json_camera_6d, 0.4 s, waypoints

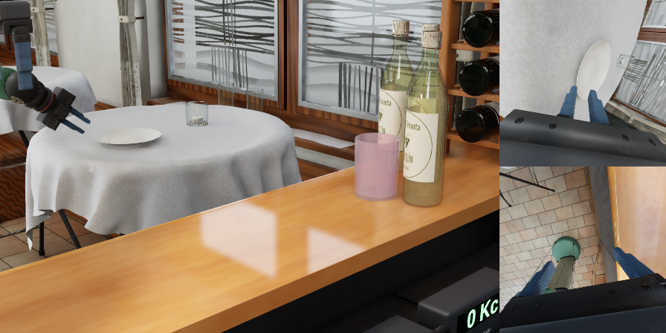R -386 -144 1128, 1 96 29, 66 21 -73, 110. L -476 -118 1998, 61 44 66, 49 -86 14, 22. Camera 1629, -1 -96 -29
{"right": {"position": [-0.386, -0.144, 1.128], "rotation": [0.755, -0.197, 0.625, 0.655, 0.210, -0.725], "gripper": 0.110}, "left": {"position": [-0.476, -0.118, 1.998], "rotation": [-0.630, -0.237, 0.740, 0.485, -0.864, 0.136], "gripper": 0.022}}

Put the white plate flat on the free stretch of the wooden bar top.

{"right": {"position": [-0.386, -0.143, 1.129], "rotation": [0.755, -0.198, 0.625, 0.655, 0.209, -0.726], "gripper": 0.110}, "left": {"position": [-0.469, -0.100, 2.016], "rotation": [-0.669, -0.203, 0.715, 0.434, -0.888, 0.154], "gripper": 0.022}}
